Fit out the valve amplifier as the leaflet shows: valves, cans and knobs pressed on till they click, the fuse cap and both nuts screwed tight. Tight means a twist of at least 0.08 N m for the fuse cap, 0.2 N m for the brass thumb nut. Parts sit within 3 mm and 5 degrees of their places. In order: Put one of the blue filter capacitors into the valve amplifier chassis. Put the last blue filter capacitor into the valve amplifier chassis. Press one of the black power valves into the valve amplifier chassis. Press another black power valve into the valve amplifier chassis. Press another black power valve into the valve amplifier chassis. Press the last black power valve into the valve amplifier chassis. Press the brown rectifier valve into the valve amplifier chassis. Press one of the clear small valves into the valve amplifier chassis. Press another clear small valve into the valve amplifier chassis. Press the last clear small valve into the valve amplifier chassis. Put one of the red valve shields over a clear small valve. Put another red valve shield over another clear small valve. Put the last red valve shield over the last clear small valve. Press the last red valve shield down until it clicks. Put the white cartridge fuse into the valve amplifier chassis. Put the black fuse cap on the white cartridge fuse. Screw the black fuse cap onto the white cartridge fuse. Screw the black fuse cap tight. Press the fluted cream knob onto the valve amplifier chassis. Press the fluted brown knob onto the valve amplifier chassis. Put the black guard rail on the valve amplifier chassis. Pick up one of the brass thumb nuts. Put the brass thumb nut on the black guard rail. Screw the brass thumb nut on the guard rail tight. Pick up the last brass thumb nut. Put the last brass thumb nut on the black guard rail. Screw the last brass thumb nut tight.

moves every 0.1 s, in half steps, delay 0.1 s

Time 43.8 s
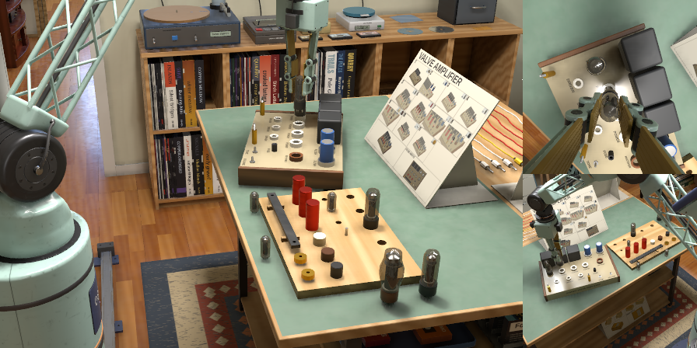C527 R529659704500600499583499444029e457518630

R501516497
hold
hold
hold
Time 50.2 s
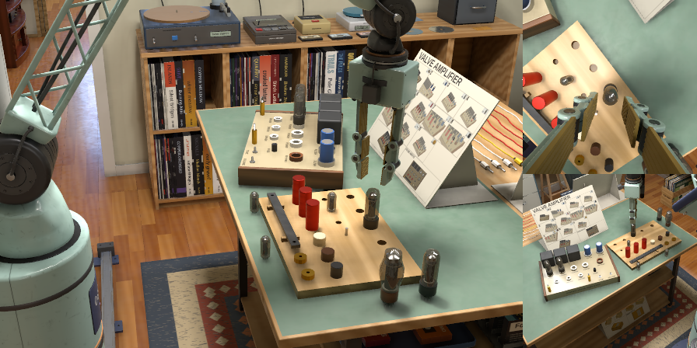C527 R562661579500600500583500444043e470504566

R500504500
R500512500
R500528500
R500544500
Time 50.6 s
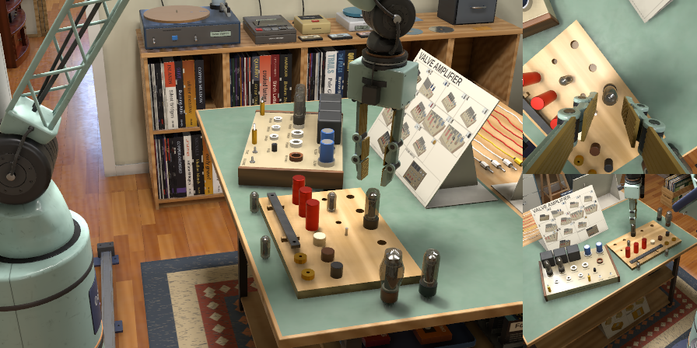C527 R562662579500600500583500444043e471505566

R500554500
R500554500
R500544500
R500534500
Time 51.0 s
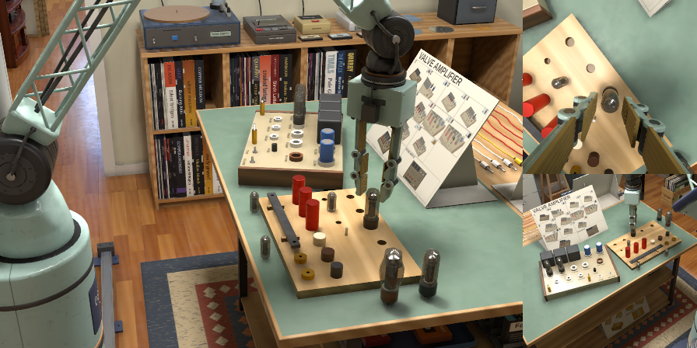C527 R562673579499600500583500444043e477509567

R500522500
R500516500
R500510500500500500460
R500506500500500500460
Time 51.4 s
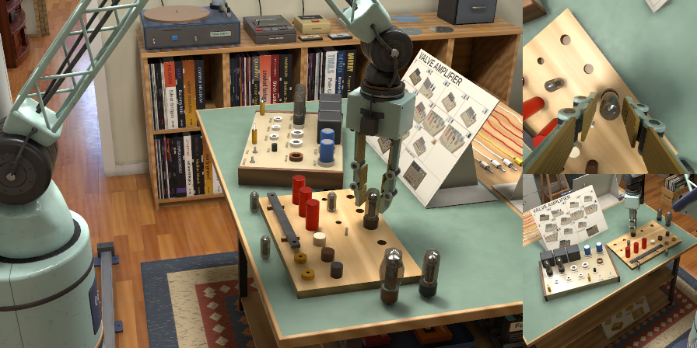C527 R562678579500600500583500444043e479511567

R500502500500500500460
R500500500502500499468
hold
hold
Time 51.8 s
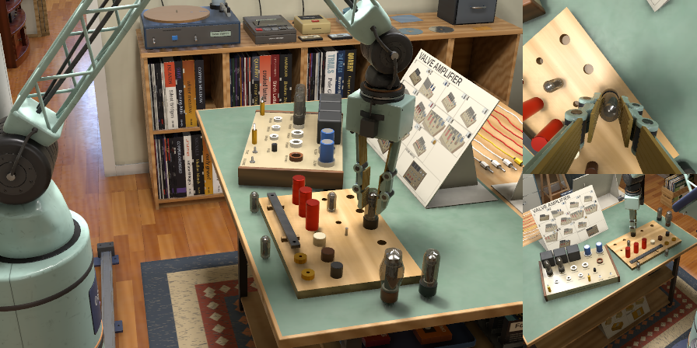C527 R562679579500600500583500444029e479511567

hold
hold
hold
R500490500
R500474500
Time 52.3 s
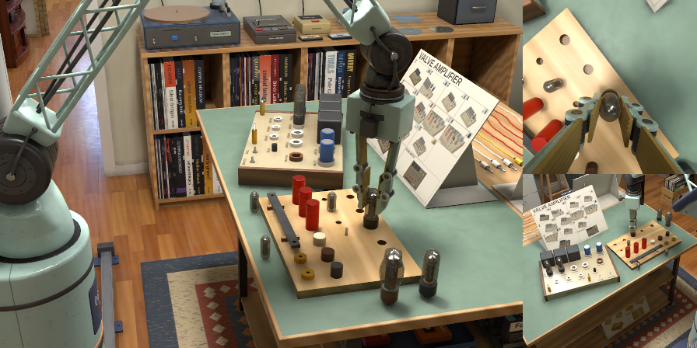C527 R562679579500600500583500444029e479511567

R500450500
R499430503
R494416516498500501500
R489414534
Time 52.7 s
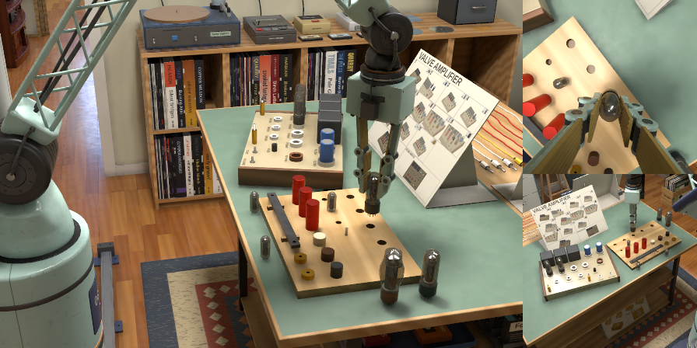C527 R562664581501600501583500444029e471505566

R480426561
R473442583
R469462598
R468472600
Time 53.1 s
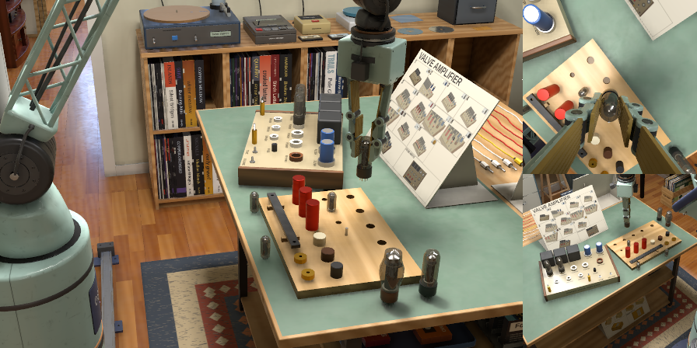C527 R557652594501600499583499444029e463500571

R468484603
R466490604
R466494604
R466496604
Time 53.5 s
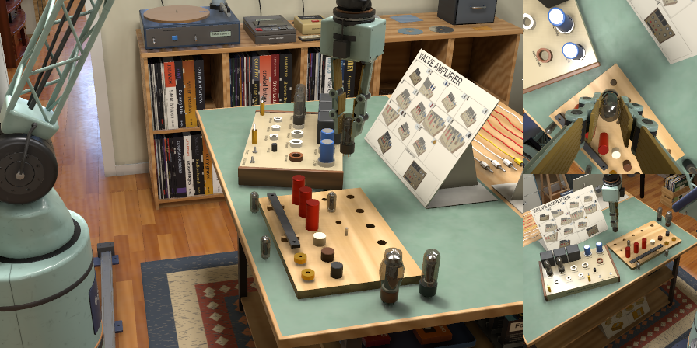C527 R550648616501600498583498444029e458499581

R465498607
R465498607
R466498604
R466498604
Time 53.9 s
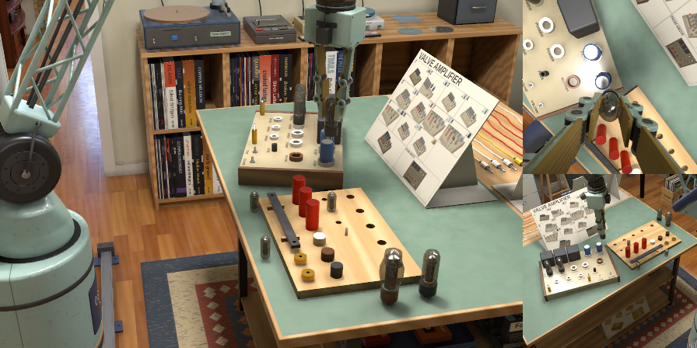C527 R543647639501600498583498444029e455500591

R467500606504502502500
R467500606
R466506604
R466512604
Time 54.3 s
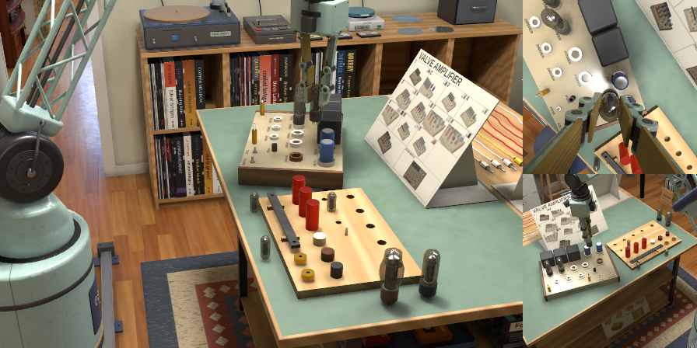C527 R535647664500600498583499444029e452503605

R466522601
R470530596
R477546578
R483554554
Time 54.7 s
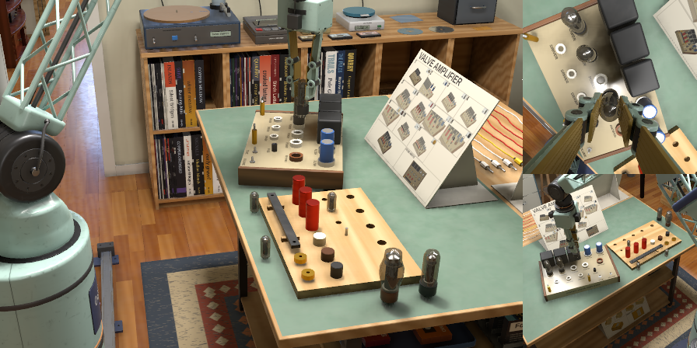C527 R528653684500600498583499444029e453509617

R490548528
R497532509
R500516500
hold
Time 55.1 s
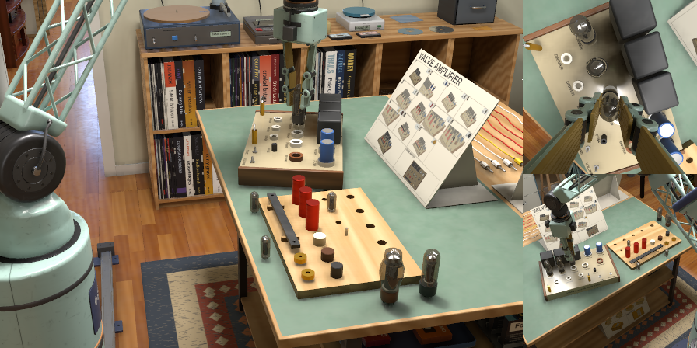C527 R527661688500600500583500444029e455512620

hold
R500508500
R499516498
R500520500
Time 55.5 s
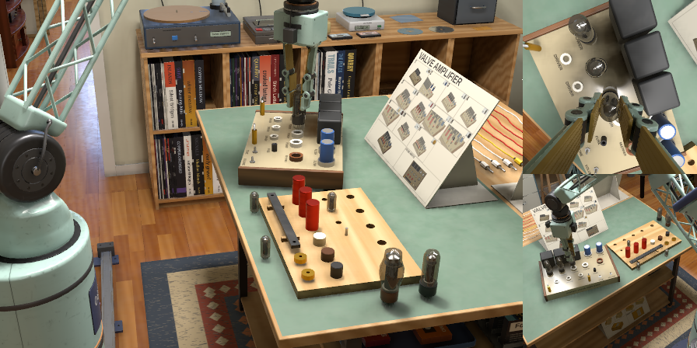C527 R527662688500600500583500444029e455512621

R500520500
R500518500
R499516498
R499512498
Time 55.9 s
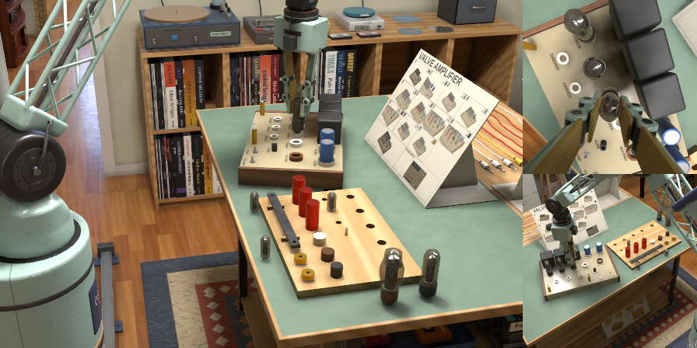C527 R527666687500600500583500444029e457513622

R500514500
R501514502
R501518502
R500524500
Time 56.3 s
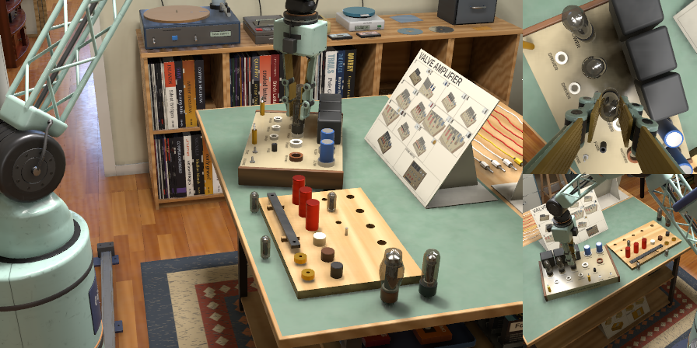C527 R527667687499600500583500444029e457514623

R500528500
R500528500
hold
hold
R500512500
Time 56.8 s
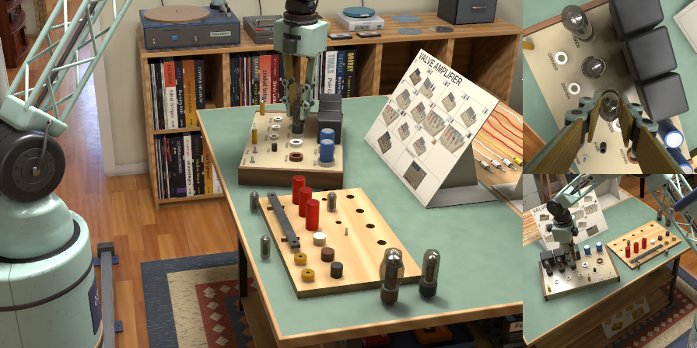C527 R527668687500600500583500444029e457514622

R500498500
R500494500
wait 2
R500494500500500500511
hold
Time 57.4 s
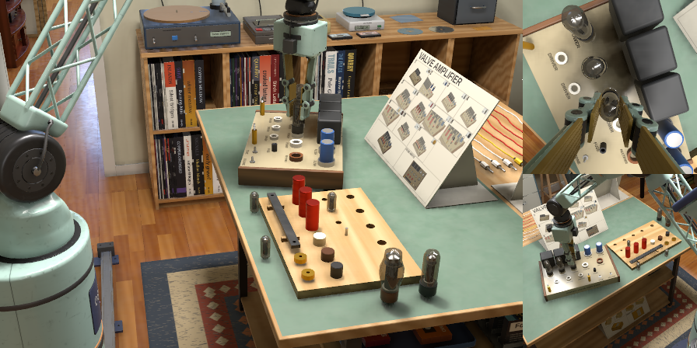C527 R527668687500600500583500444029e457514622

hold
hold
hold
hold
R500496500
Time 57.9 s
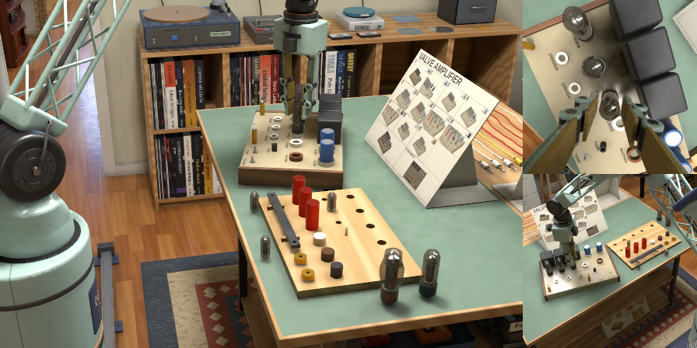C527 R527667687500600500583500444040e457514622

R500484500
R500464500
R500440500
R499428498
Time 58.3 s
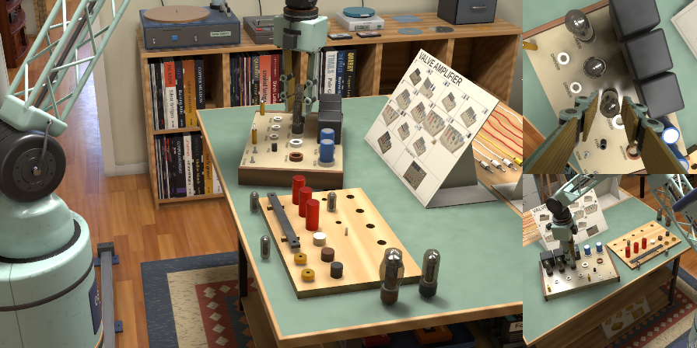C527 R527661687500600500583500444040e454511620

R501428494
R509440475
R517458446
R526476420
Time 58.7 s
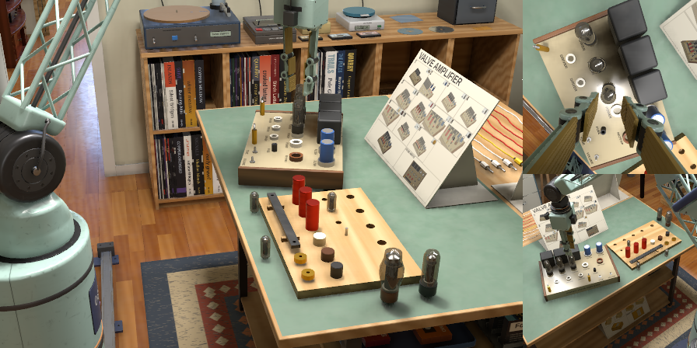C527 R528648685500600500583500444040e451507615

R532490404
R535498397
R534502396
R536506395497502499500
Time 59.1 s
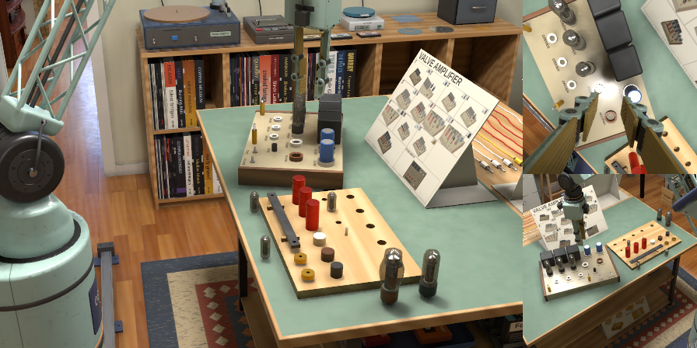C527 R535645663500600501583501444040e452502601

R536510395
R533510394
R534512396
R535512397
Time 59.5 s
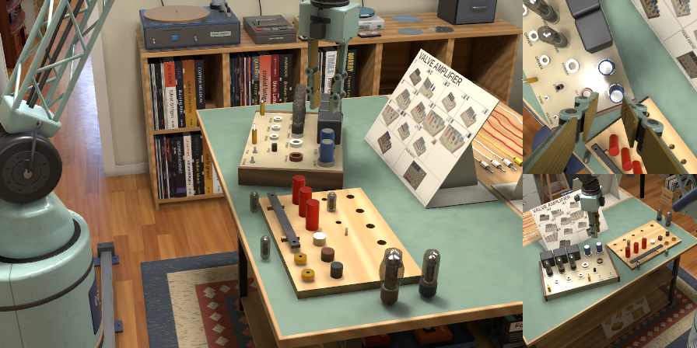C527 R541647643499600502582501443040e454500593

R534512396
R534510396
R536512395496502498500
R534514396496502498503
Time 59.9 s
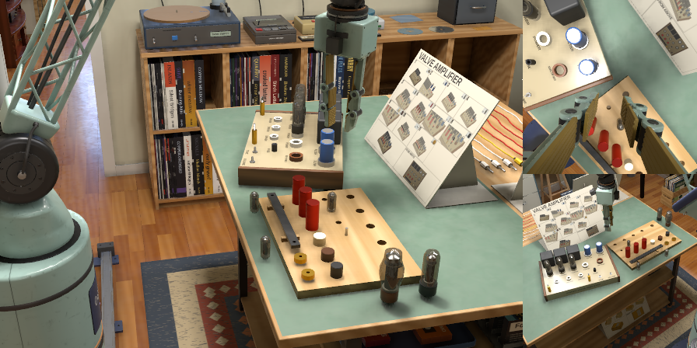C527 R550649618499600502582501443040e459500580

R534512396
R536512395
R536512395
R534512396
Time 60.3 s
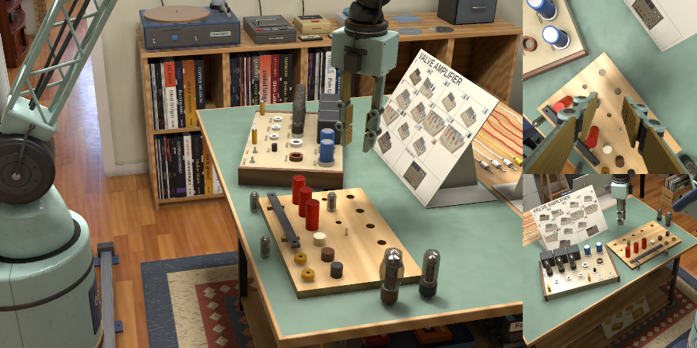C527 R557652595500600502582501442043e463501570

R534512396496502501500
R536512395
R537512396
R534512396
